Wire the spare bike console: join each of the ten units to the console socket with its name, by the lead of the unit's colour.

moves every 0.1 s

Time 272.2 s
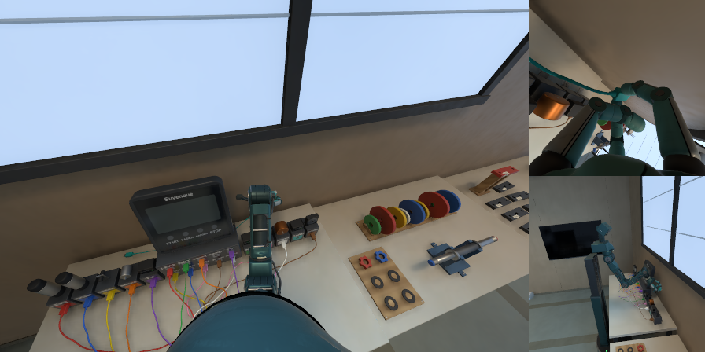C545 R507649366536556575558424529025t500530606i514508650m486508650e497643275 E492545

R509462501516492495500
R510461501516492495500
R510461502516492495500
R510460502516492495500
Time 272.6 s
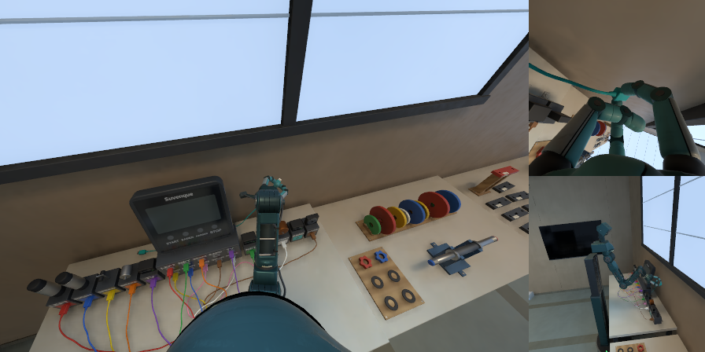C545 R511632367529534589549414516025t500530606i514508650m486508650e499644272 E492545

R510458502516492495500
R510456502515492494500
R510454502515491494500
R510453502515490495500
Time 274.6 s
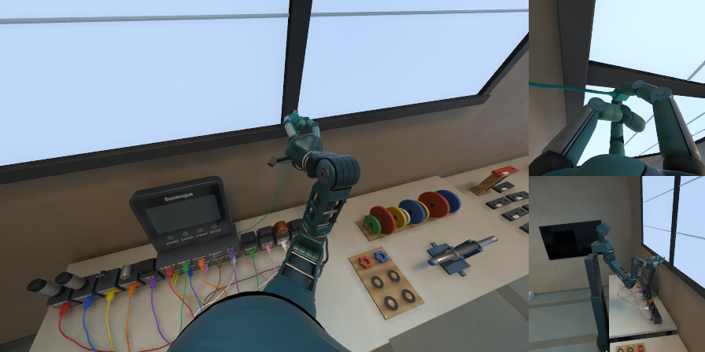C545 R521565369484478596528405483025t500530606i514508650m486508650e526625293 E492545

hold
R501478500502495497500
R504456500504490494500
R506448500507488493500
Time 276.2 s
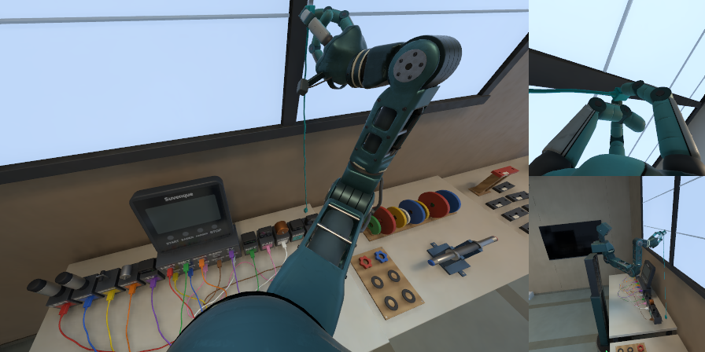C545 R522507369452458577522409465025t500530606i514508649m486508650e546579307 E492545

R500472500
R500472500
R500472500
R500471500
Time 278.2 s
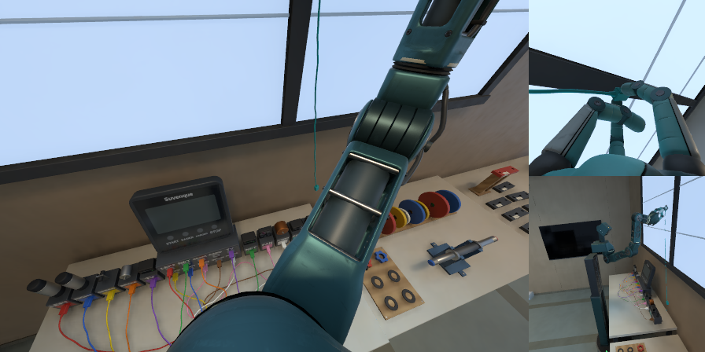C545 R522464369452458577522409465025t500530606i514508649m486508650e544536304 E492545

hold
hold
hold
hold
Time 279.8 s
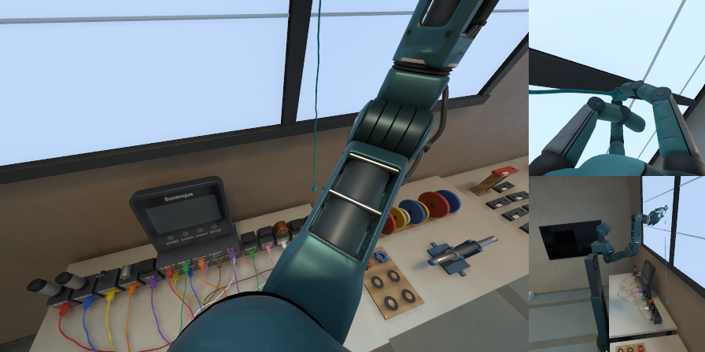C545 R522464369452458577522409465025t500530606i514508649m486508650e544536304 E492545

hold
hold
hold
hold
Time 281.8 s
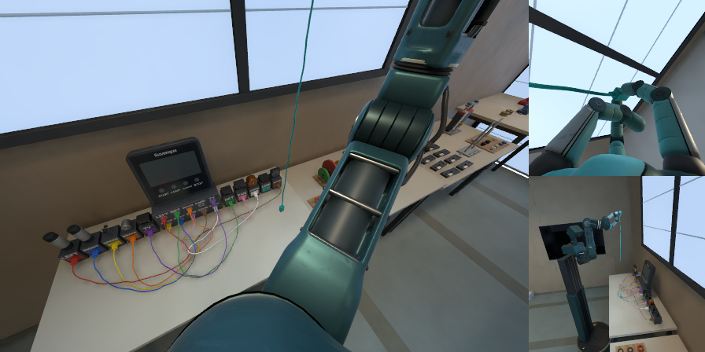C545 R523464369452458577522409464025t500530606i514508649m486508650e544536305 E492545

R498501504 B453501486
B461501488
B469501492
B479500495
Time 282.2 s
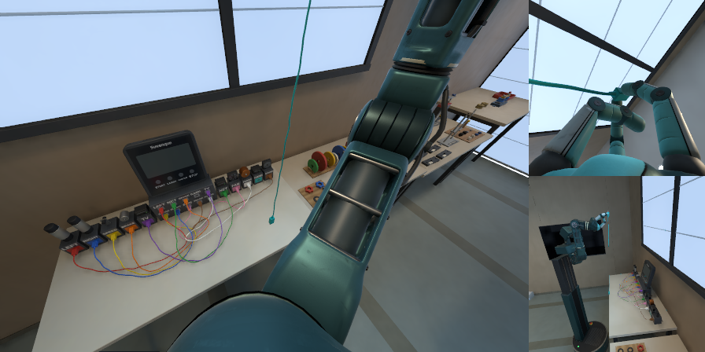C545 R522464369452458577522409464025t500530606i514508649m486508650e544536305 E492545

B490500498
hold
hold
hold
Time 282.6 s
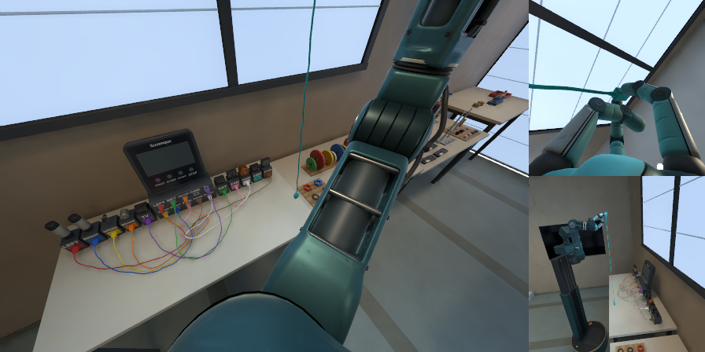C545 R522464369452458577522409465025t500530606i514508649m486508650e544536304 E492545

hold
hold
hold
hold
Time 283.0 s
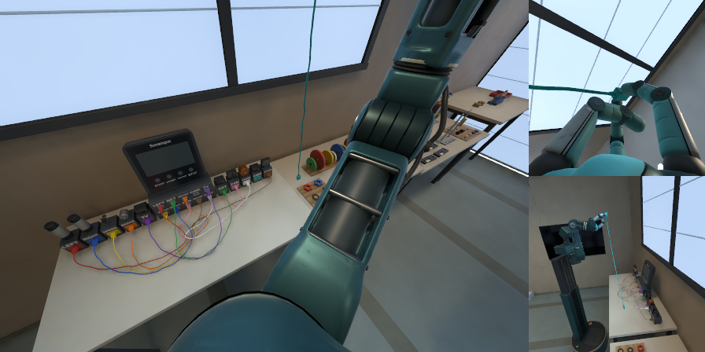C545 R522464369452458577522409464025t500530606i514508649m486508650e544536304 E492545

hold
hold
hold
hold
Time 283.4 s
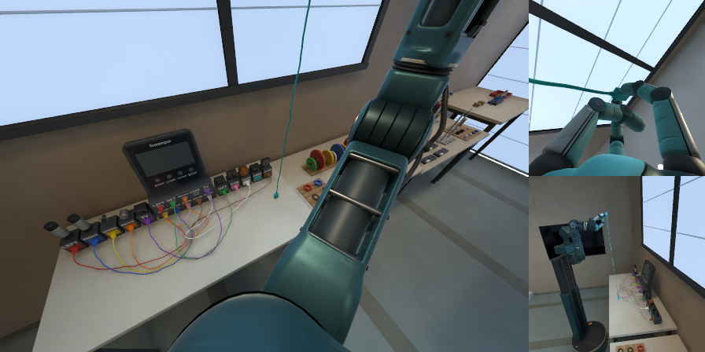C545 R522464369452458577522409465025t500530606i514508649m486508650e544536303 E492545

hold
hold
hold
hold
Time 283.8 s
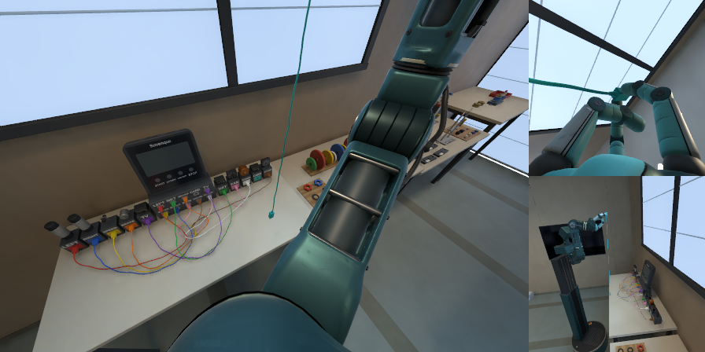C545 R522464369452458577522409464025t500530606i514508649m486508650e544536304 E492545

hold
hold
hold
hold
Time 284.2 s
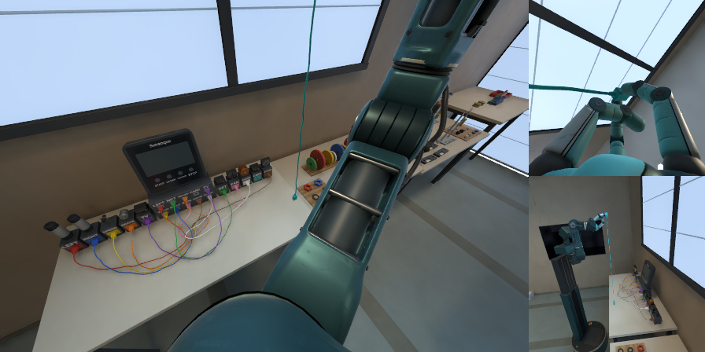C545 R522464369452458577522409465025t500530606i514508649m486508650e544536304 E492545

R499519499
R498539499
R498550500
R497552500
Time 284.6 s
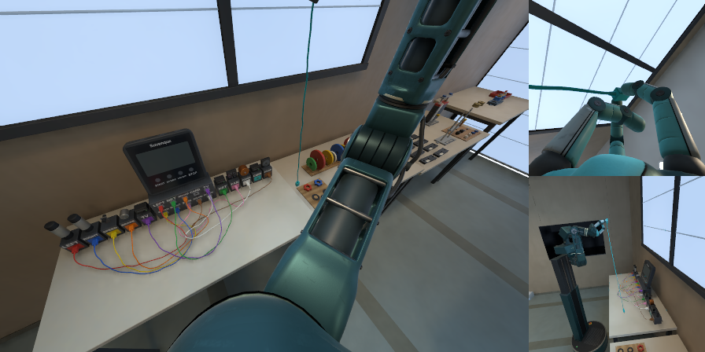C545 R522477368452458577522409464025t500530606i514508649m486508650e546551307 E492545

R496553500
R495552498
R492551498
R489551499500499499500
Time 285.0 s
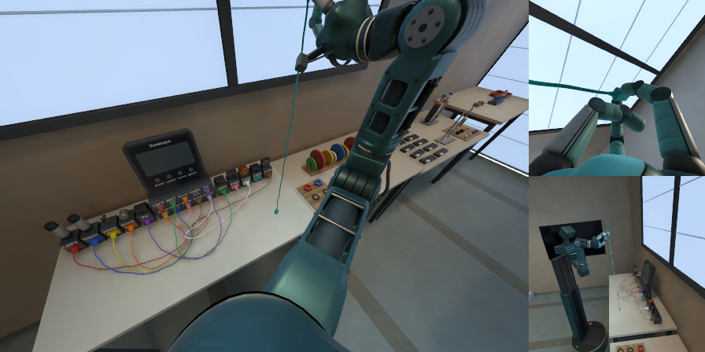C545 R520500368452458577523409464025t500530606i514508649m486508650e545574309 E492545

R485550502498498497500
R482548503496497495500
R475544504495496493500
R470541504495495492500
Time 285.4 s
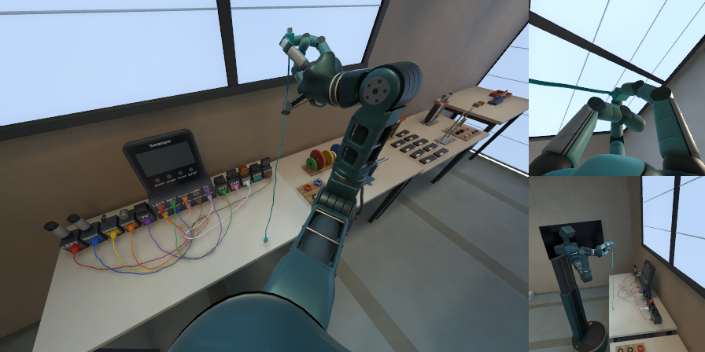C545 R512521369447464577518407469025t500530606i514508649m486508650e539590309 E492545

R466539503496494492500
R463537502497494493500
R462536499500495495500
R462536497502495496500
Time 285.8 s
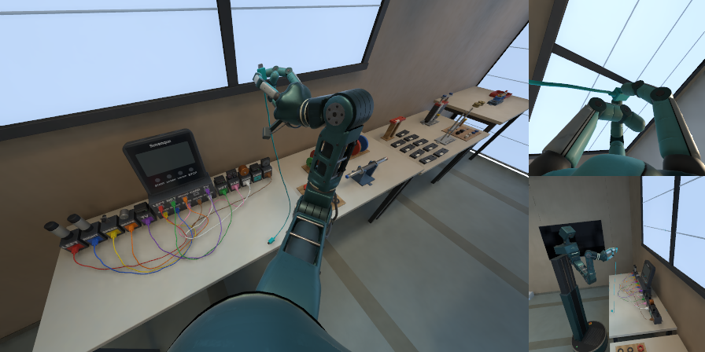C545 R496538370438472573511404473025t500530606i514508649m486508650e528602310 E492545

R463536494503495497500
R463536492502495497500
R463536491502495497500
R463536491502495497500
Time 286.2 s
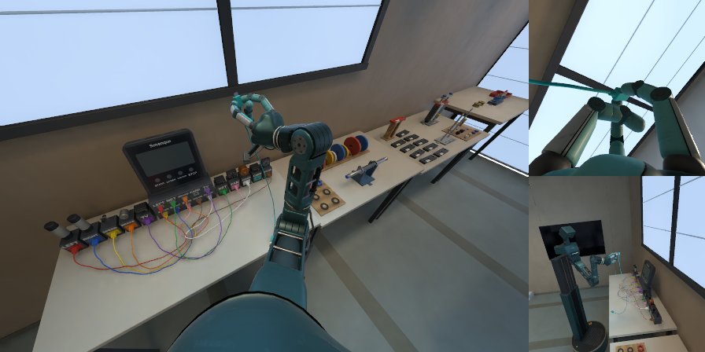C545 R480554366431473567509405470025t500530606i514508649m486508650e516616305 E492545

R463536490502495496500
R463535489502496496500
R464535488502496496500
R464535487502497495500
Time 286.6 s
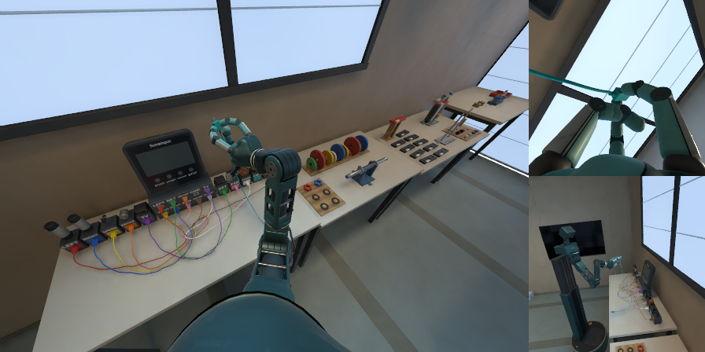C545 R464569362426474562506405468025t500530606i514508649m486508650e504629296 E492545

R465536487501497493500
R465537487500498492500
R466538488499499491500
R467538487499499490500
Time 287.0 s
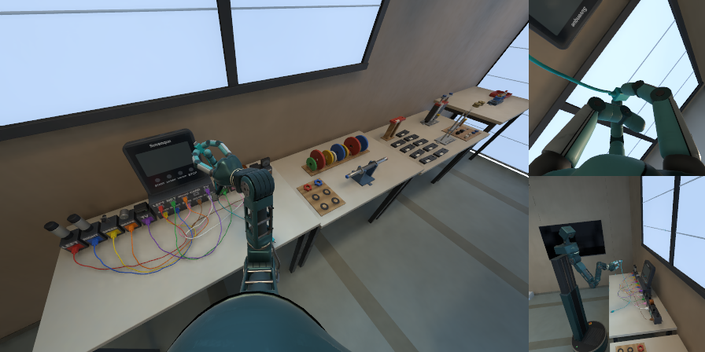C545 R448586356422483560496406467025t500530606i514508649m486508650e495637285 E492545

R469538487498498488500
R470539487497498487500
R471540486495498486500
R471541486494498485500
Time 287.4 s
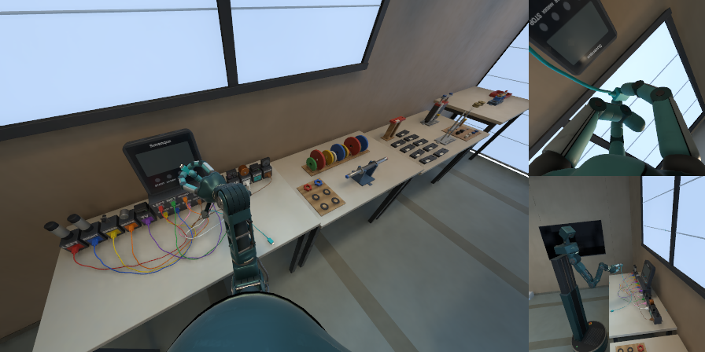C545 R435603350418500558479407471025t500530606i514508649m486508650e487642277 E492545

R472541487493497485500
R473541487492496485500
R475541487491495485500
R476541487490495485500
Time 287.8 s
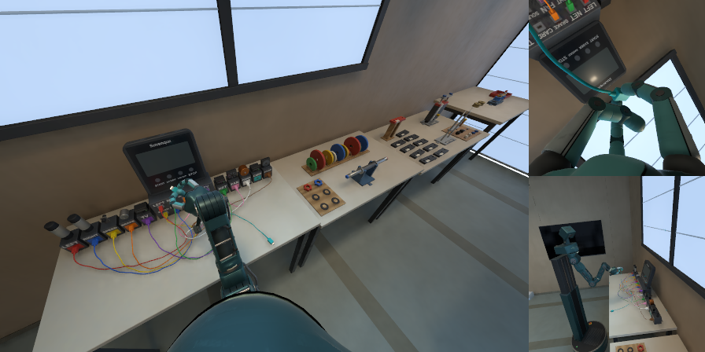C545 R423622345418525552460411480025t500530606i514508649m486508650e481643273 E492545

R476541487490495486500
R476540487490495486500
R476540487491495487500
R477539488491495489500
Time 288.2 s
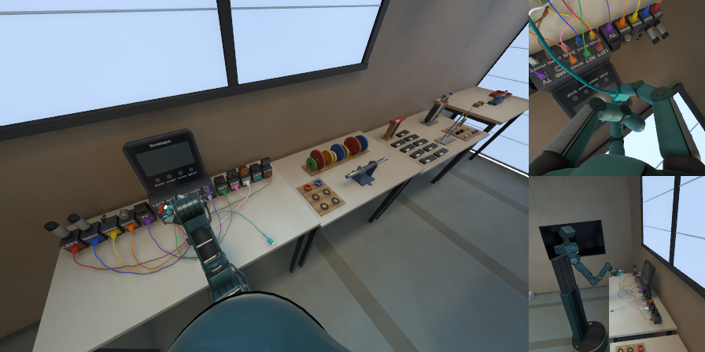C545 R413640338422548540443418488025t500530606i514508649m486508650e475642271 E492545

R481535490492496491500
R485527492493498493500
R492515496496499496500
hold
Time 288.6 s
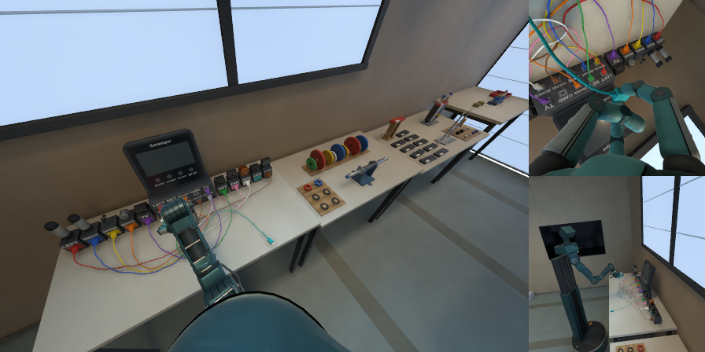C545 R407653335426560532436424493025t500530606i514508649m486508650e472641271 E492545

hold
hold
hold
hold
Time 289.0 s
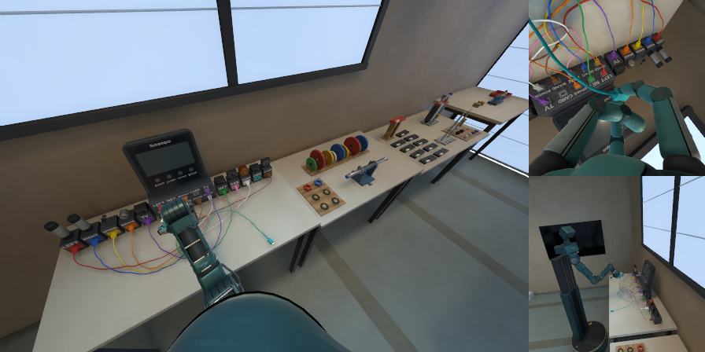C545 R407653335426560532436424493025t500530606i514508649m486508650e472641271 E492545

R504509488498504503500
R509518475497508506500
R512523466497510508500
R514522463497511509500
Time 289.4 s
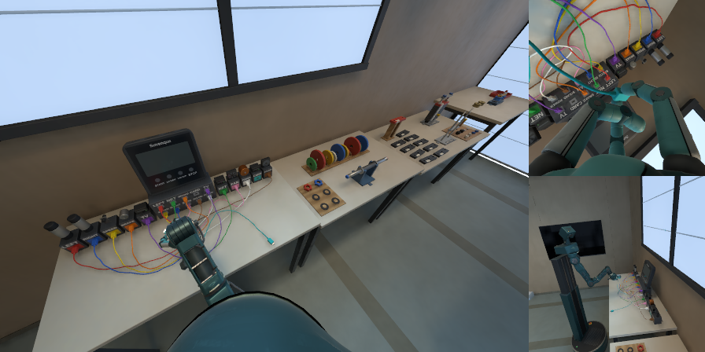C545 R410660324425554538442418504025t500530606i514508649m486508650e479646261 E492545

R515517460497512509500
R515511460497511509500
R513506464497509508500
R511503470497508507500
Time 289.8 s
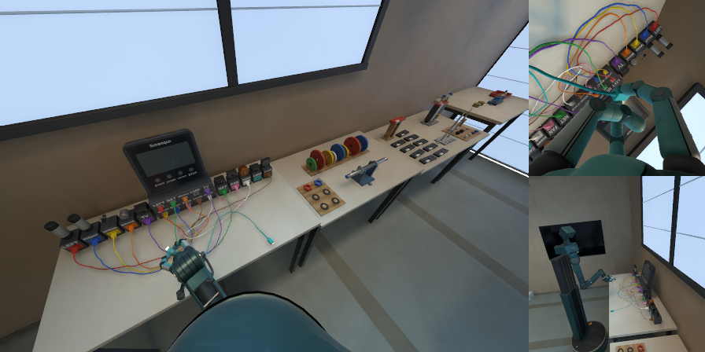C545 R416664308426547548455412516025t500530606i514508649m486508650e492651244 E492545

R506501482
R502500494499501501500
hold
hold
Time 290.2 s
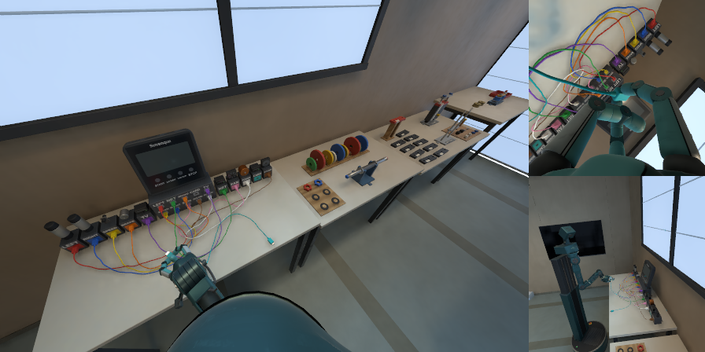C545 R417664305426546549457412518025t500530606i514508649m486508650e496651240 E492545

hold
hold
B501500496
B505500486
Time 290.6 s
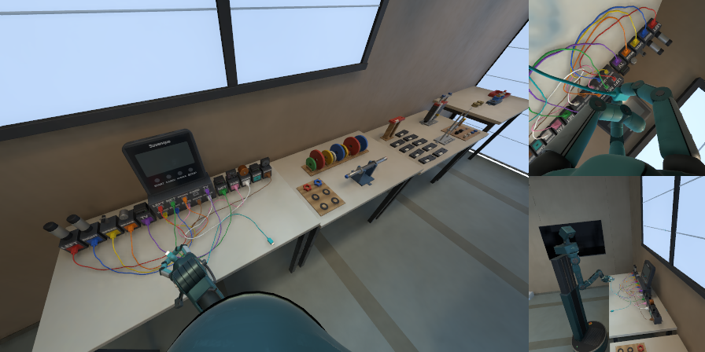C545 R417664306426546549457412518025t500530606i514508649m486508650e496651240 E492545

B511500471
B517499456
B521499443
R501501503 B524499435
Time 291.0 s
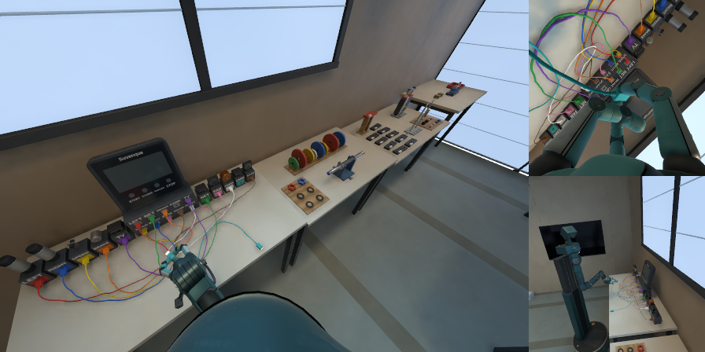C545 R418664305426546549457412518025t500530606i514508649m486508650e496651238 E492545

R502500502 B526498430
B527498428
B527498431
B525499437
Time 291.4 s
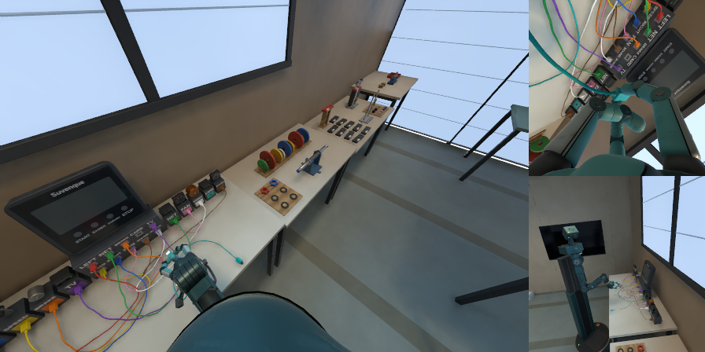C545 R418664306426546549457412518025t500530606i514508649m486508650e496651238 E492545

R500500500500501500500 B521499444
B517499454
B512499468
R500499497 B506500484
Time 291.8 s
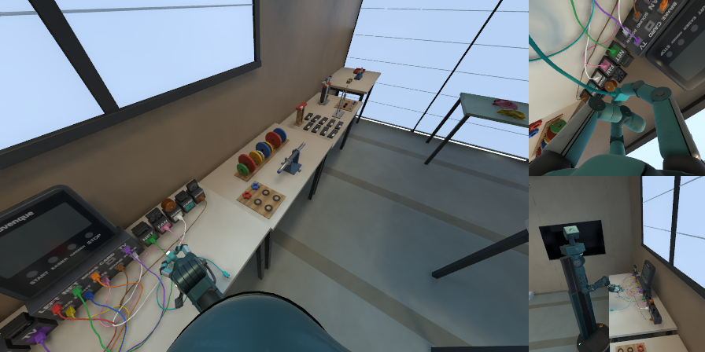C545 R418664305426546550457412519025t500530606i514508649m486508650e496651239 E492545

R499499497 B506500502
B516500520
B532501538
R498502504500499500500 B546502553
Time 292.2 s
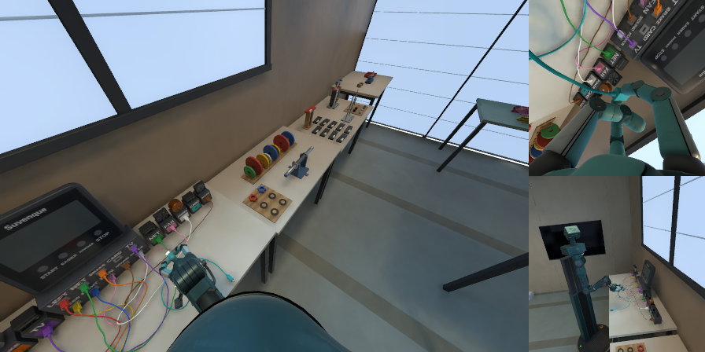C545 R417663307426545550457411517025t500530606i514508649m486508650e496651241 E492545

B554503561
R498503506 B555503562
B550502555
B539501544
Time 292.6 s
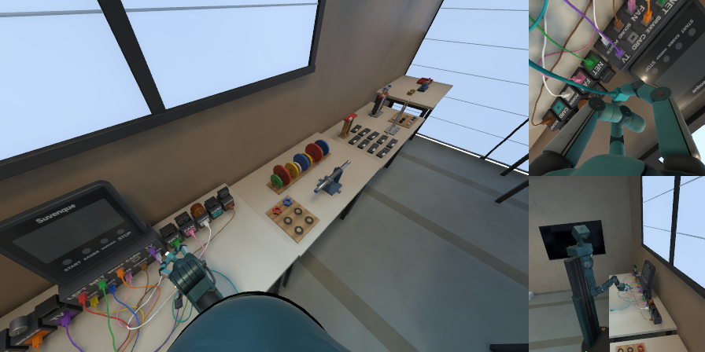C546 R417664304426546549457412518025t500530606i514508649m486508650e497651235 E492545

B525501529
hold
R503498497
R503498498
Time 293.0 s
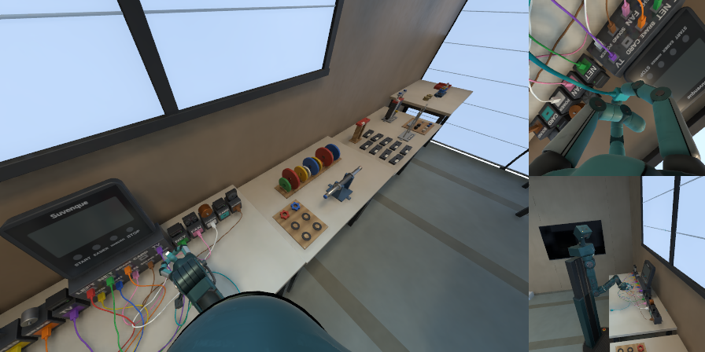C545 R417664305426546549457411518025t500530606i514508649m486508650e496651240 E492545

hold
hold
hold
hold
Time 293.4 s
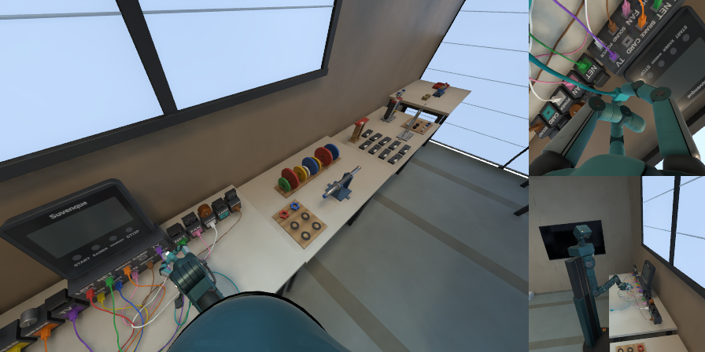C545 R418664305426546549457411518025t500530606i514508649m486508650e496651239 E492545

hold
hold
hold
hold
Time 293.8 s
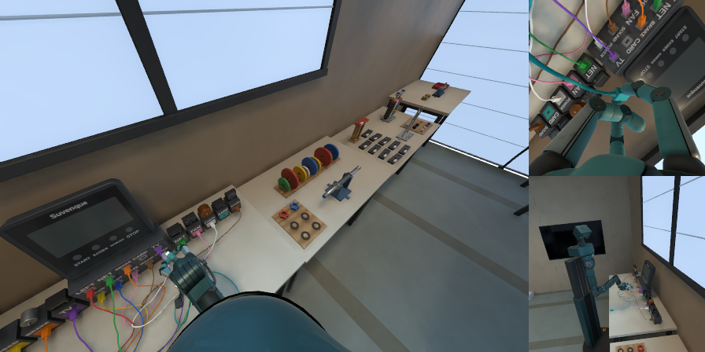C545 R417664305426546549457411517025t500530606i514508649m486508650e496651240 E492545

R496514489498502498500
R492528477496504495500
R489534471493506492500
R484532473490508490500
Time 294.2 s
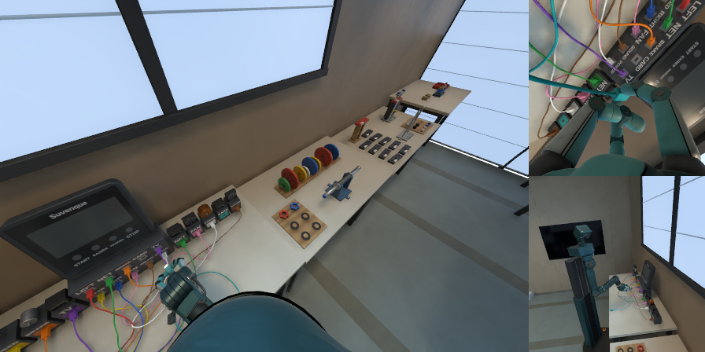C545 R414676296434556550451417528025t500530606i514508649m486508650e497651239 E492545

R473526482489510489500
R461519493489510489500
R453510505489510490500
R451504514489509491500
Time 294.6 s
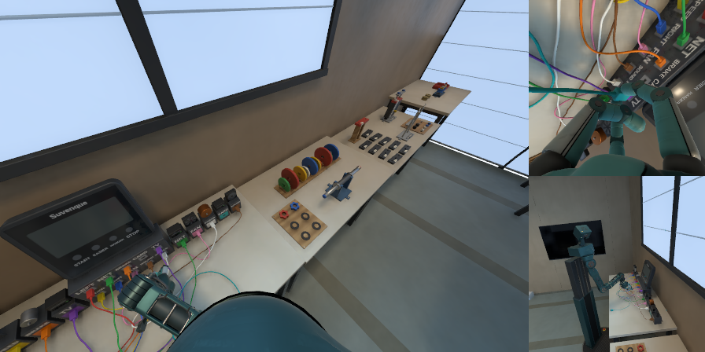C545 R397683294452572549445431548025t500530606i514508649m486508650e478649247 E492545

R455503520489509490500
R463506523489509490500
R472508522491506491500
R481508519494503493500
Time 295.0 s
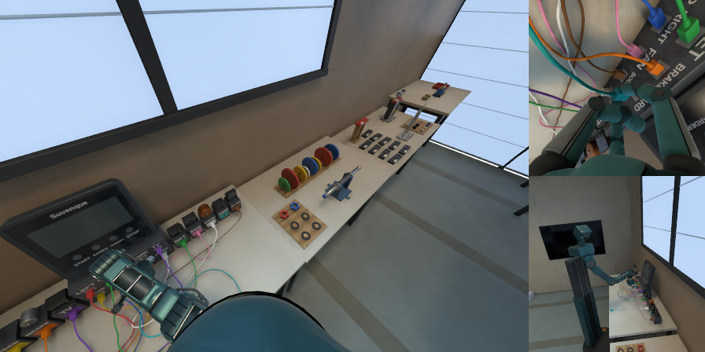C545 R383686303468584543443446562025t500530606i514508649m486508650e453636260 E492545

R491505511
R498502504
hold
hold
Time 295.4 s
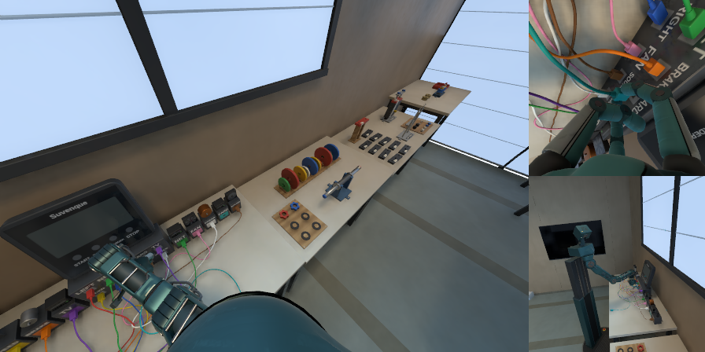C545 R381687305469585542442448563025t500530606i514508649m486508650e448631263 E492545

hold
hold
hold
R497500504499501501500
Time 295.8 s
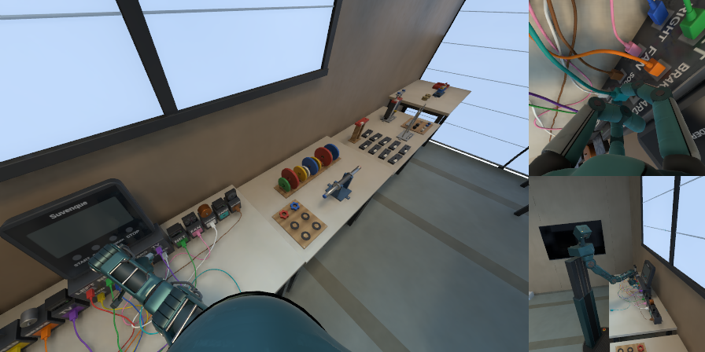C545 R381687305469585542442448563025t500530606i514508649m486508650e448632263 E492545

R494500507498501501500
R491500510
R491500511500500501500
R494500507
